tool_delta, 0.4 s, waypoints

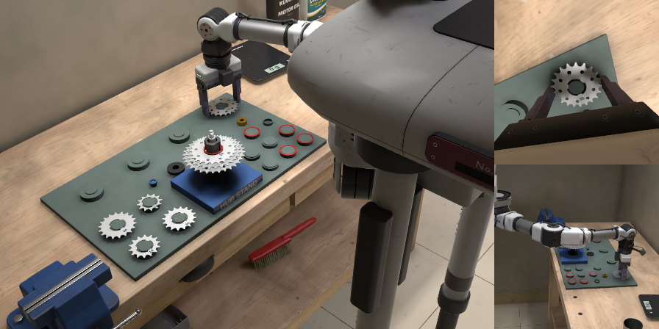R -112 808 1289, -1 100 0, 81 1 59, 87. Base. Camera 840, -3 62 79, 100 6 0

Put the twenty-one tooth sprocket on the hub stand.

R405430412500500500481 B500500500
